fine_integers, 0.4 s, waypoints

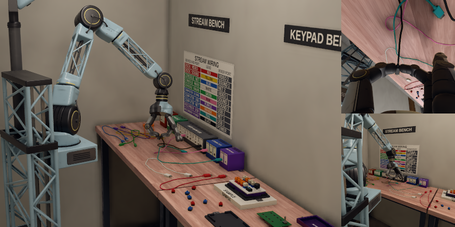R 541 -76 112, -19 -19 -96, 70 -71 1, 5, tips 0 -16 158, 30 102 174, 0 13 159, -30 94 176. Base. Camera -899 -2158 818, 57 79 -23, 81 -58 1
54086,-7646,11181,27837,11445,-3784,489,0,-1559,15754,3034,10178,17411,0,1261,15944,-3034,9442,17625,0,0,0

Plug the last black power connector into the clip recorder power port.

45279,-17453,11505,24750,16322,-3387,0,0,74,14681,3034,10774,17005,0,-1320,14181,-3034,9435,17669,4,0,2
